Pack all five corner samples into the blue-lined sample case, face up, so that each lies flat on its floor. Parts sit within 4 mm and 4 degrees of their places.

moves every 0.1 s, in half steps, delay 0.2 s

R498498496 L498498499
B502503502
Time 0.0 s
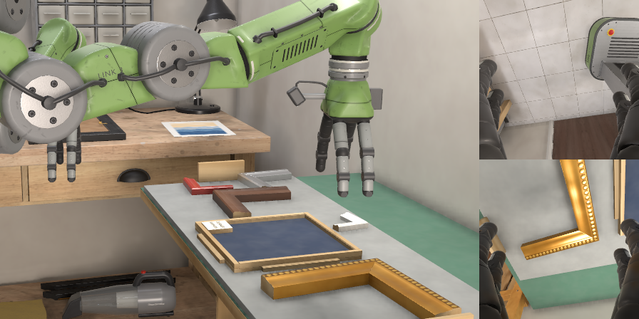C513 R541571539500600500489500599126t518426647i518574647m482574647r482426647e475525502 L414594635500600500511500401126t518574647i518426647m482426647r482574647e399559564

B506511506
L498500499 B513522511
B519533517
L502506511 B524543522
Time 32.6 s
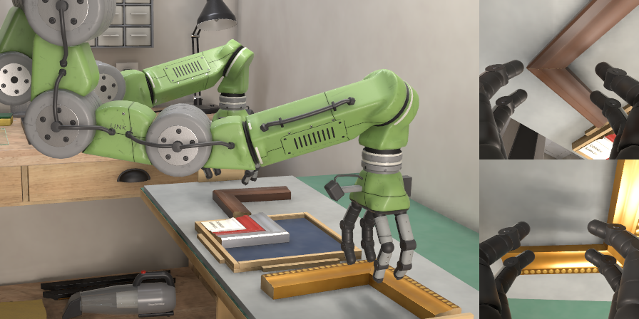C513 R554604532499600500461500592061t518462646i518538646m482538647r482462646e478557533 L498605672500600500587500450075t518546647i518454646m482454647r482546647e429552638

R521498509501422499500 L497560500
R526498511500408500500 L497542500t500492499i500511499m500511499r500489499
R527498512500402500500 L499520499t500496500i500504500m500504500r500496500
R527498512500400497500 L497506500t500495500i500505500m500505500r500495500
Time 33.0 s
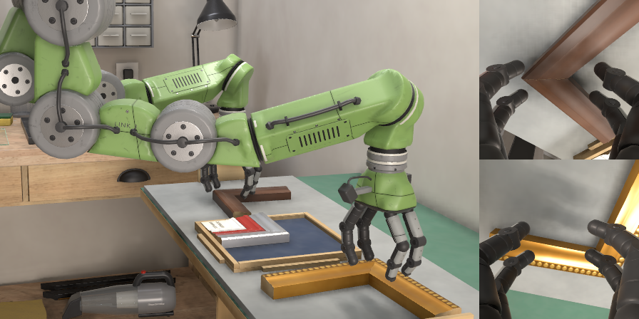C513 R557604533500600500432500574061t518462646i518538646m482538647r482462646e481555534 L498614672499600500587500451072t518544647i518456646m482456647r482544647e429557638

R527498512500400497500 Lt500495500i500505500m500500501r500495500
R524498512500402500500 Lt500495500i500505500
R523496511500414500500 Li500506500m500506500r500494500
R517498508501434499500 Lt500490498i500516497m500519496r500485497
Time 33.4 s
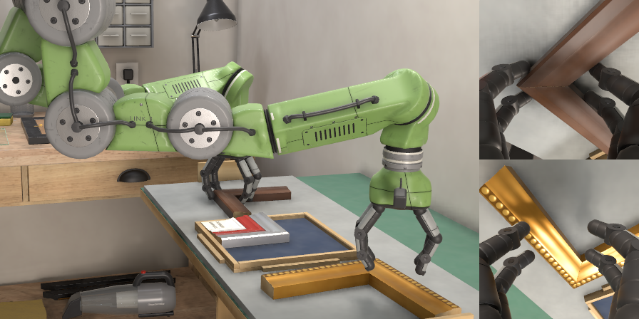C513 R563604536500600500401500510061t518462646i518538646m482538647r482462646e486550535 L498617672500600500587500451060t518538646i518462646m482461647r482538647e429558638

R510498504500462497500 Lt500483497i500527494m500529493r500475494
Lt500482496i500528493m500529492r500473493
Li500526493m500527493
hold
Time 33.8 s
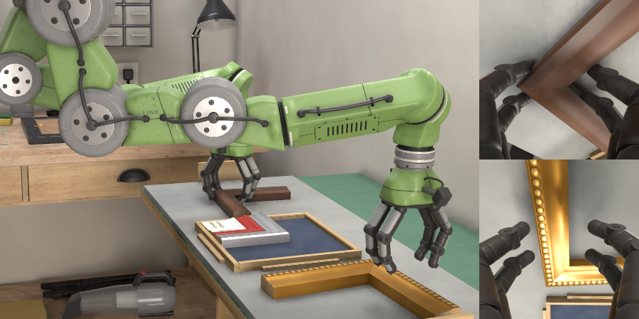C513 R567604538499600500408499462061t518462646i518538646m482538647r482462646e490547535 L498617672500600500587500451055t518536646i518465646m482464646r482535646e429558638

Li500525494
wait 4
R496498502
hold
hold
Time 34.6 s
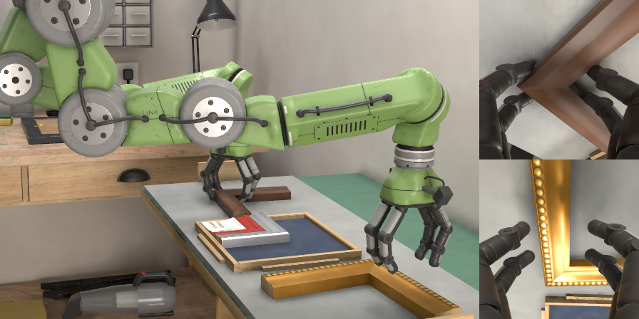C513 R567604538500600500408500461061t518462646i518538646m482538647r482462646e490547535 L498617672500600500587500451054t517536646i518466646m482465646r482535646e429558638

R497498500
hold
L499494499
L499468499
L500440497500496500500
L508426483500478500500
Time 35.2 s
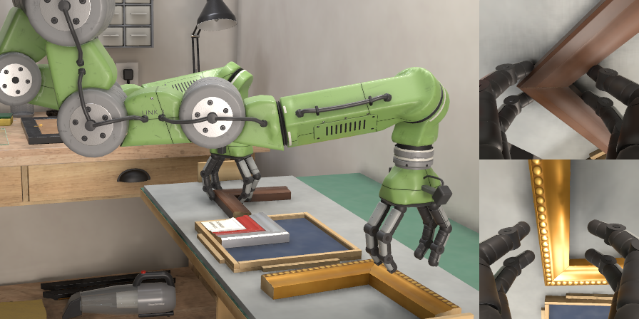C513 R567604538500600500408500461061t518462646i518538646m482538647r482462646e490547535 L498617672500600500587500451054t517536646i518466646m482465646r482535646e429558638

L516430463500458500500
L525454444500436500500
L532480431500420500500
R499498499 L535498426500414500500
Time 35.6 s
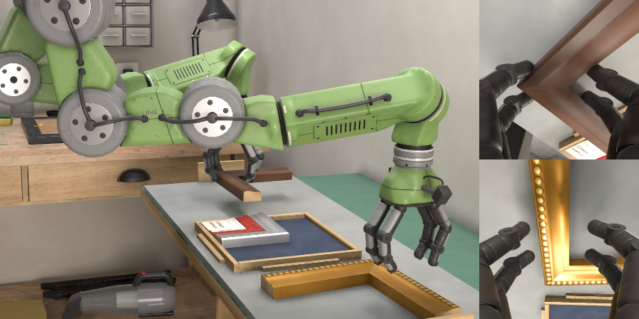C513 R567604538500600500408500461061t518462646i518538646m482538647r482462646e490547535 L500604668500600500594500465054t517536646i518466646m482465646r482535646e430553637

L535500426500412500500
L535498426499412499500
L534498427499412499500
L534498427499412499500
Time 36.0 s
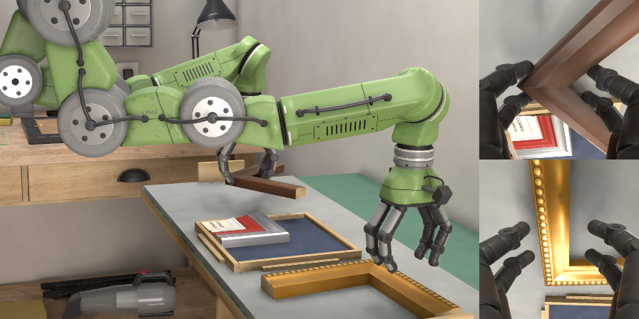C513 R567604538500600500408500461061t518462646i518538646m482538647r482462646e490547535 L507602653500600501597500526054t517536646i518466646m482465646r482535646e434556634

L534498427499412499500
L535498426499414499500t501482496i499525494m499526493r499474493
L534498427500414500500i499525494m499526493r499474493
L535496428500412500500i499525494m499526493r499474493e539500476
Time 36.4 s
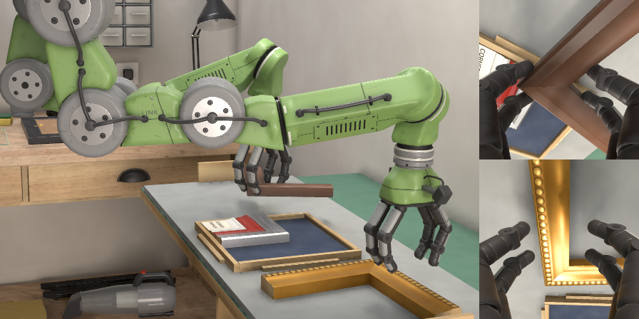C513 R567604538500600500408500461061t518462646i518538646m482538647r482462646e490547535 L515602637500600500562500579054t517536646i518466646m482465646r482535646e441560630

L535496426499412499500i499525494m499526493r499474493
L534498427499412499500i499525494m499526493r499474493
L534498427500412497500i498525494m498526493r498474493
L535498428500412497500i498525494m498526493r498474493
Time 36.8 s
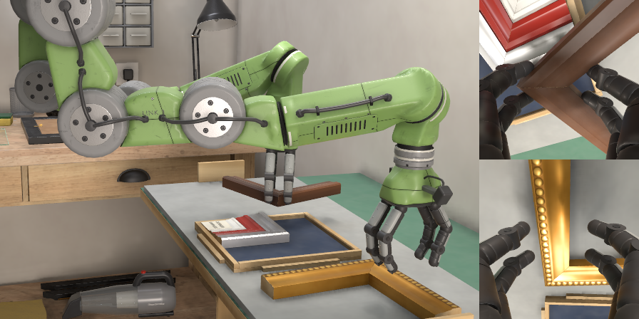C513 R567604538500600500408500461061t518462646i518538646m482538647r482462646e490547535 L523602622499600501502500600054t517536646i518466646m482465646r482535646e449561625

L534498427499412499500i498525494m498526493r498474493
L534498427499414499500i498525494m498526493r498474493
L531500433500418497500i498525494m498526493r498474493
L523520450500438497500i498525494m498526493r498474493
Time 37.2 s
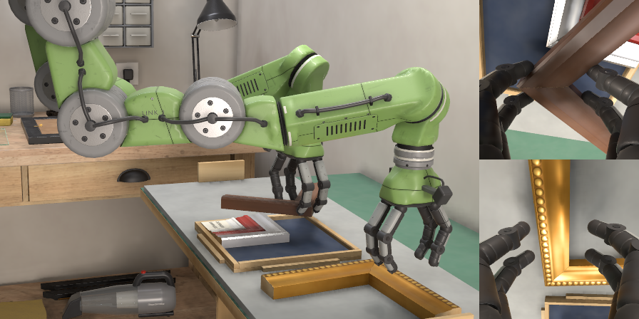C513 R567604538500600500408500461061t518462646i518538646m482538647r482462646e490547535 L530602608499600500448499585054t517536646i518466646m482465646r482535646e459563618

L512536473499464499500i498525494m498526493r498474493
L503530491499484499500i498525494m498526493r498474493
Li498525494m498526493r498474493
L497498503i498525494m498526493r498474493
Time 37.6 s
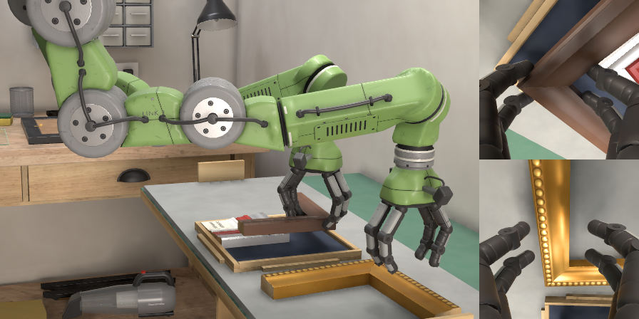C513 R567604537500600500408500461061t518462646i518538646m482538647r482462646e490547535 L537606594499600501412499547054t517536646i518466646m482465646r482535646e465564613

Li498525494m498526493r498474493
Li498525494m498526493r498474493
Lt502482496i498525494m498526493r498474493
Li498525494m498526493r498474493
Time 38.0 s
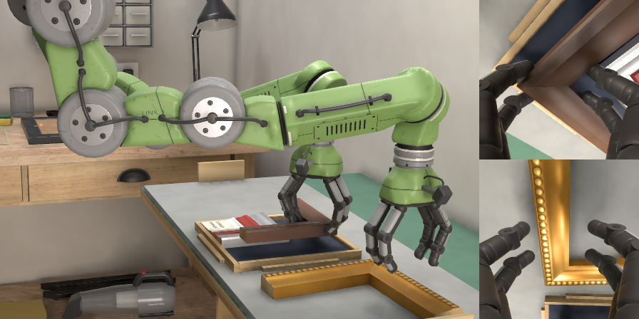C513 R567604538500600500408500461061t518462646i518538646m482538647r482462646e490547535 L537608594500600500411500545054t517536646i518466646m482465646r482535646e464565613

L497500503i498525494m498526493r498474493
Li498525494m498526493r498474493
Li498525494m498526493r498474493
Li498525494m498526493r498474493
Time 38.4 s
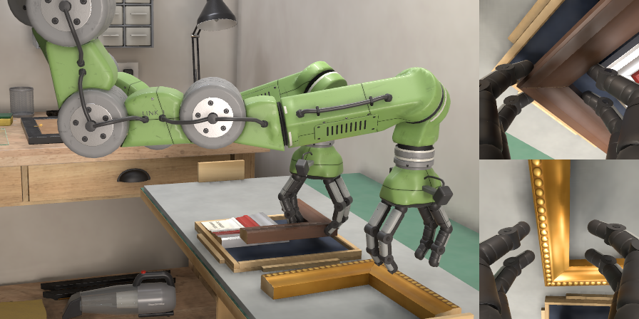C513 R567604538500600500408500461061t518462646i518538646m482538647r482462646e490547535 L537608594500600500411500545054t518536646i518465646m482465646r482535646e464565613

Li498525494m498526493r498474493
L496508502i498525494m498526493r498474493
L496526502i498525494m498526493r498474493
L497534503i498525494m498526493r498474493
L497528503i498525494m498526493r498474493
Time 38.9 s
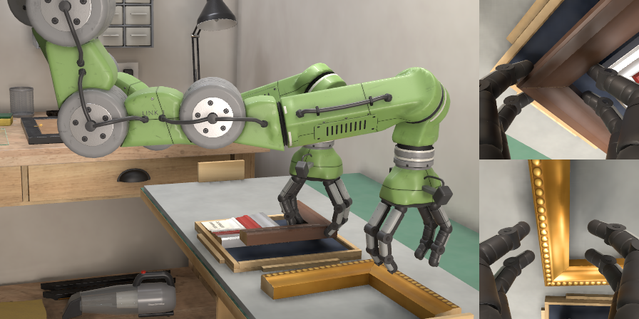C513 R567604538500600500408500461061t518462646i518538646m482538647r482462646e490547535 L537610594500600500411500545054t518536646i518465646m482465646r482535646e464565613

L497516503t501491499i499513498m499513498r499486498
Lt499500500i500501500m500501500r500499500
L496494502504500507500t500501500i500499500m500499500r500501500
L496486502510500521500t500501500i500499500m500499500r500501500
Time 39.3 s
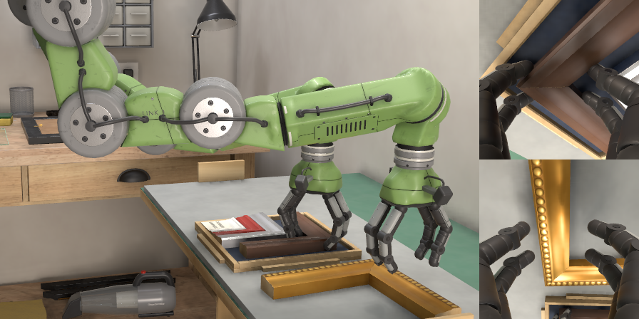C513 R567604538500600500408500461061t518462646i518538646m482538647r482462646e490547535 L537615594500600500411500545055t518536646i518465646m482464646r482536647e463568613

L492484503512500525500t501502500i500498500m500498500r500502500
L480488509509500520500t501502500i500498500m500498500r500502500
L468494516t500503500i500497500m500497500r500503500
L462496519
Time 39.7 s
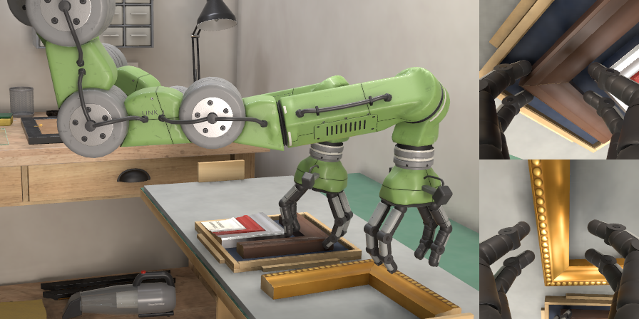C513 R567604537500600500408500461061t518462646i518538646m482538647r482462646e490547535 L536613595487599507412485544060t518538647i518463646m482462646r482538647e469561611

L464498518
L472498515501500501500
L483498509
Le496486502
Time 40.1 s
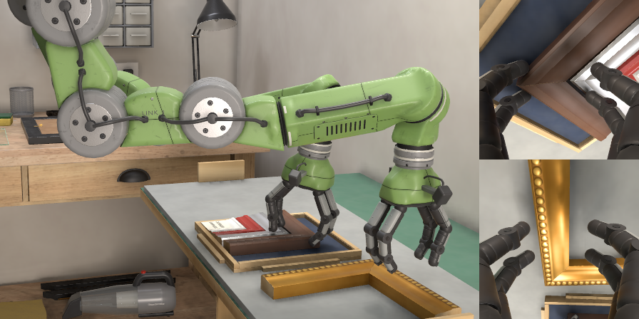C513 R567604538500600500408500461061t518462646i518538646m482538647r482462646e490547535 L530613598485599507412483544065t518541647i518460646m482459646r482540647e465563613

L496500502
Lm500503500
Li500502500
R492498514 L497498503t500504500i500497500m500498500r500505500
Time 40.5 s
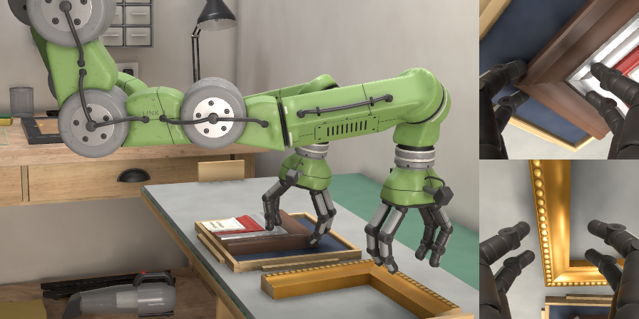C513 R567604537500600500408500461061t518462646i518538646m482538647r482462646e490547535 L528613599484598508412482544067t518541647i518458646m482457646r482540647e463563613

R485498536 L501494499
R480498553 L502478504498500496500t501500500i500501500m500503500r500501500
R479496557 L496450516496500490500m500503500r500498500
R481496546 L481446546494500489500
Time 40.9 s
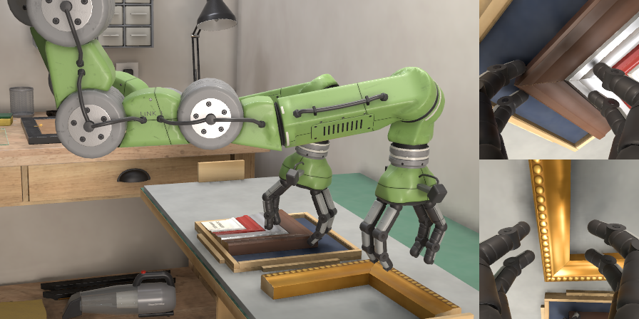C513 R566604542500600500408500461061t518462646i518538646m482538647r482462646e489547537 L529612599484598508412482544072t518544647i518456646m482456646r482544647e464562613

L467464584496500490500t500499500
L456484613496500493500
L455492623497500494500
L454494624498500496500
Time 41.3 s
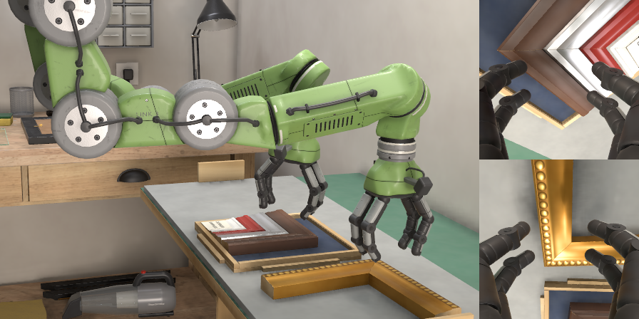C513 R563604549500600500408500461061t518462646i518538646m482538647r482462646e486548540 L524603611493600504411492545067t519542647i518458646m482459646r482542647e457562619

L455494623497500497500
L455494623497500497500
Re503492500 L455492623498500496500
L458494614498500496500
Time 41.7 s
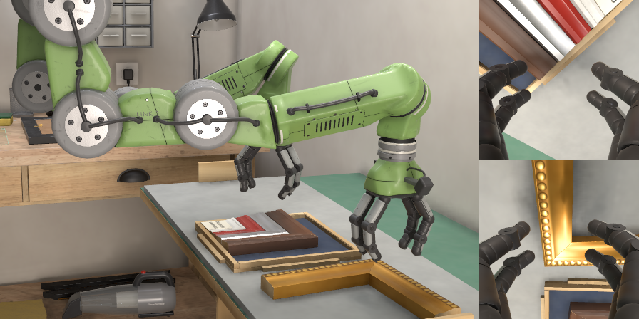C513 R563604549500600500408500461061t518462646i518538646m482538647r482462646e487548540 L516602637497600501411497545067t519542647i518458646m482459646r482542647e446564629

L463494597500500497500
L473498566501500499500
L487498531
hold
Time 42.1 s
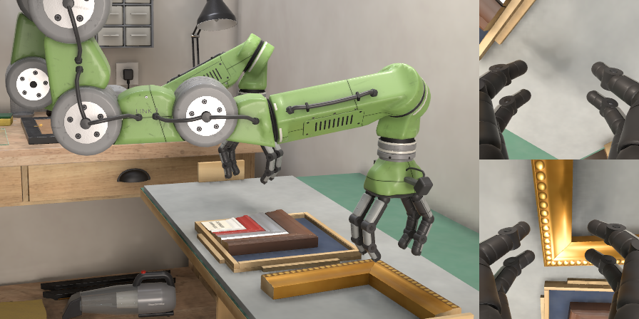C513 R563604549500600500408500461061t518462646i518538646m482538647r482462646e486547540 L508601659500600499411500545067t519542647i518458646m482459646r482542647e439565637

hold
hold
hold
hold
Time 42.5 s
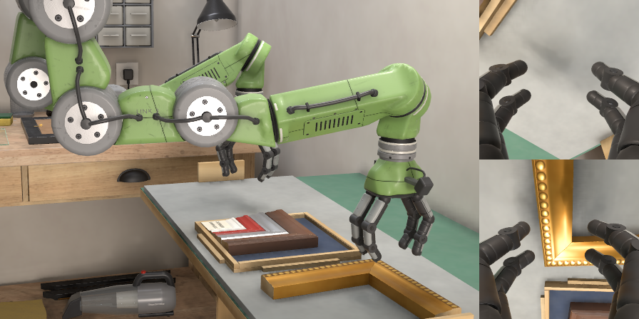C513 R563604549500600500408500461061t518462646i518538646m482538647r482462646e486547540 L507601661500600500411500545067t519542647i518458646m482459646r482542647e438565638

L499500499
hold
L499498499
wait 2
R503530497501498499500
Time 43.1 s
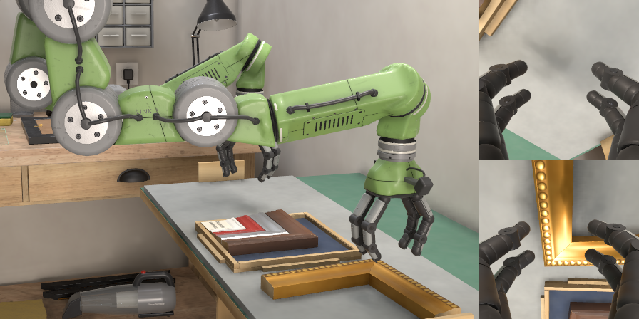C513 R563604549500600500408500461061t518462646i518538646m482538647r482462646e486547540 L507601661500600500411500545067t519542647i518458646m482459646r482542647e438565638

R507558496504498496500t500503500i500497500m500497500r500503500
R504560496i500496500m500496500r500504500
R501542496t500510499i500485498m500485498r500515498
R499522499t500503500i500497500m500497500r500503500
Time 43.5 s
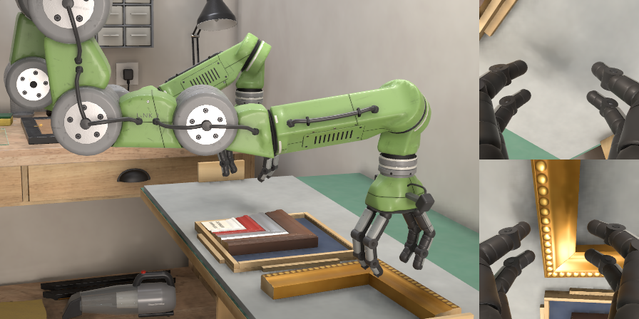C513 R564611549501600501408502460058t518463647i518537646m482537647r482463646e487550539 L507601661500600500411500545067t519542647i518458646m482459646r482542647e438565638

Rt500509499i500488499m500488498r500512498
R497500500499500499500t500498501i500503501m500503501r500497501
R497500500t500500501i500500501m500500501r500501500
Rt500509498i500488497m500488497r500513497
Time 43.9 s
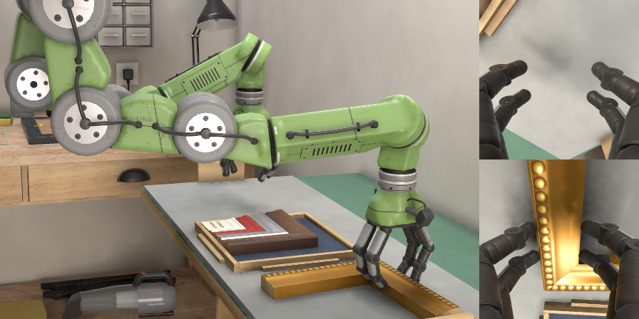C513 R565615549502600501408502461045t518469646i518530646m482530646r482469646e486553539 L507601661500600500411500545067t519542647i518458646m482459646r482542647e438565638

Rt500519495i500474492m500474492r500526492
Rt500524491i500467487m500467487r500534487
Rt500522492i500468488r500532488
hold
Rt500521493
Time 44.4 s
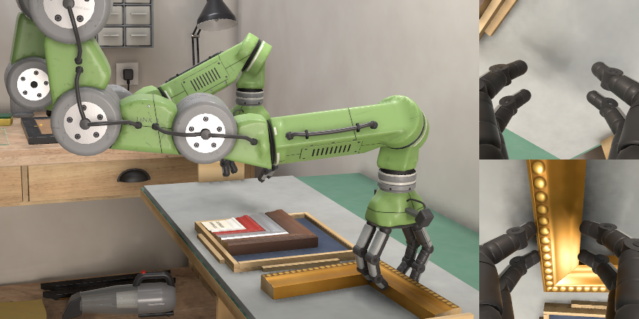C513 R565616549502600501408502461043t518471646i518529646m482529646r482471646e486553539 L507601661500600500411500545067t519542647i518458646m482459646r482542647e438565638

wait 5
R500496500
hold
hold
hold
R497466500
R494436503499504501500
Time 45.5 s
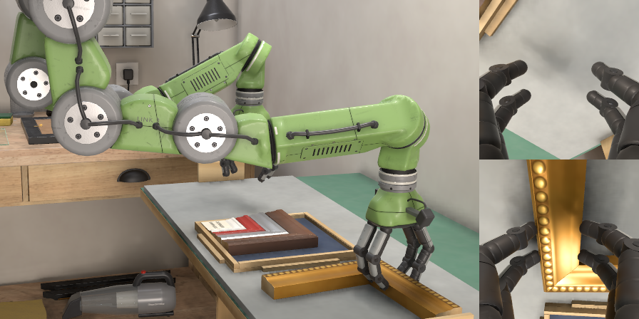C513 R565616549502600501408502461042t518471646i518529646m482529646r482471646e486553539 L507601661500600500411500545067t519542647i518458646m482459646r482542647e438565638

R486422514500518503500
R474426528500538503500
R463452542500556503500
R456480552500568503500
